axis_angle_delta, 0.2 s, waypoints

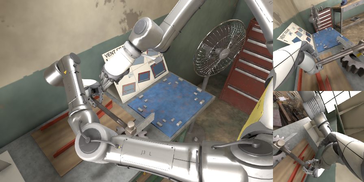R 588 158 350, 43 -3 -90, 7 100 0, 31, tips 13 18 134, 16 83 135, 7 47 79, -11 43 71. L 701 150 176, -26 2 -97, 6 100 0, 6, tips 16 -35 134, 17 -65 135, 7 -48 67, -11 -47 60. Base. Camera 177 543 834, 44 -58 -68, -79 -61 0

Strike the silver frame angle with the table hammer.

right position: -6.9 0.4 -3.4; rotation: -0.16 0.84 0.52 0.4; gripper: 3.1; thumb: -0.1 0.0 0.0; index: 0.0 0.0 0.0; middle: 0.0 0.0 0.1; ring: 0.0 0.1 0.0
left position: 0.0 -0.1 0.1; rotation: 0.71 -0.30 -0.63 0.1; gripper: 0.0; thumb: 0.2 -3.9 -1.9; index: 0.7 3.9 -2.1; middle: 0.0 0.0 0.0; ring: 0.0 0.0 0.0
base: 0.0 0.0 0.0
